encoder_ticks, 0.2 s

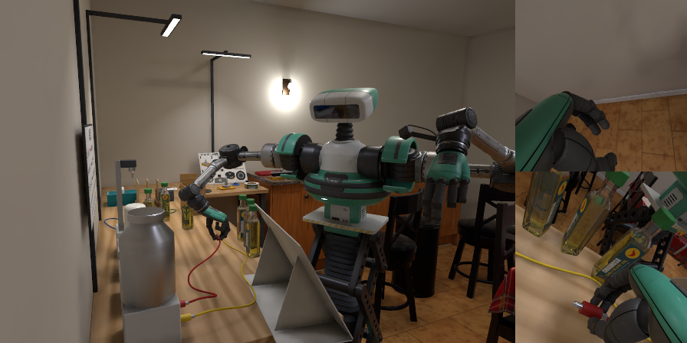R joints 72 87 -89 102 -66 98 51, 270 -405 93, -5 0 -100, -79 61 4, 11, tips 16 33 124, 24 60 125, 7 59 125, -10 43 55, -22 42 51. L joints 72 86 -43 115 82 -82 29, 445 374 355, 0 0 -100, -100 -3 0, 32, tips 15 -23 124, 24 -70 125, 6 -70 125, -10 -40 66, -22 -40 60. Torso joints 334. Base. Camera 1226 476 547, -80 -58 -15, -59 81 1
2872,3037,1033,3204,1302,3158,2625,11,16,33,124,24,60,125,7,59,125,-10,43,55,-22,42,51,2862,3028,1556,3353,2976,1119,2380,32,15,-23,124,24,-70,125,6,-70,125,-10,-40,66,-22,-40,60,334,0,0,2048

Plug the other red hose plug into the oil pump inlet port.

2875,2999,1042,3215,1266,3193,2579,0,17,51,118,22,50,122,6,50,121,-10,42,56,-21,41,51,2862,3028,1556,3352,2976,1119,2380,32,15,-23,124,24,-70,125,6,-70,125,-10,-40,66,-21,-40,60,334,0,0,2048
